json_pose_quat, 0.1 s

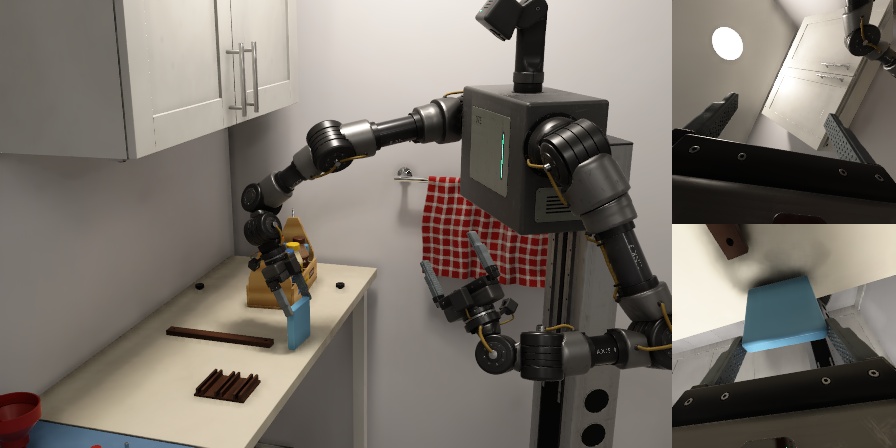R 537 -220 110, -37 24 -90, -54 -84 0, 100. L 303 239 378, 26 -59 77, 56 -55 -62, 110. Base. Camera 763 1513 824, -18 -94 -28, -98 19 -1
{"right": {"position": [0.537, -0.220, 0.110], "rotation": [0.064, -0.935, 0.275, 0.214], "gripper": 0.100}, "left": {"position": [0.303, 0.239, 0.378], "rotation": [0.328, -0.022, 0.342, -0.880], "gripper": 0.110}, "base": [0.000, 0.000, 0.000]}

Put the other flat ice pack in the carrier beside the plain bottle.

{"right": {"position": [0.531, -0.227, 0.139], "rotation": [0.073, -0.922, 0.316, 0.211], "gripper": 0.090}, "left": {"position": [0.303, 0.240, 0.378]}, "base": [0.000, 0.000, -0.001]}
